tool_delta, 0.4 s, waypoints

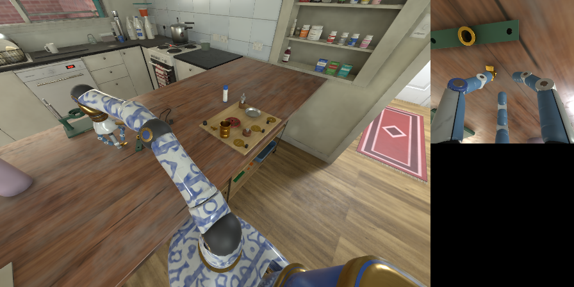R -473 504 499, -4 100 5, -37 3 -93, 42, tips 0 -29 148, 25 14 147, -25 14 148. Base. Head -46 46. Camera 556, 0 72 70, 100 0 0

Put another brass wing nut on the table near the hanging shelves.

R500499498500500500497t500502499i498499499m501500499 B500500500 E501500
